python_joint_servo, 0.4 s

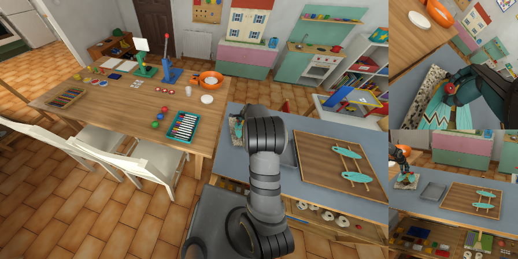R joints -31 38 -28 95 30 16 -10, 594 81 57, -1 1 -100, 100 -4 -1, 32, tips 12 17 105, 18 61 106, 4 61 105. Torso joints 487. Base. Camera 10 182 671, 57 19 -80, 32 -95 0
arm.servo_j([-0.540, 0.672, -0.483, 1.664, 0.517, 0.272, -0.171])
arm.gripper.move(0.032)
arm.move_thumb(0.012, 0.017, 0.105)
arm.move_index(0.018, 0.061, 0.106)
arm.move_middle(0.004, 0.061, 0.105)
torso.move(0.487)
base.move(0.000, 0.000, 0.000)

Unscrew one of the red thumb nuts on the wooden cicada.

arm.servo_j([-1.016, 1.101, -1.127, 1.459, 0.559, 0.710, 0.777])
arm.gripper.move(0.022)
arm.move_thumb(0.013, 0.023, 0.105)
arm.move_index(0.018, 0.055, 0.106)
arm.move_middle(0.004, 0.056, 0.105)
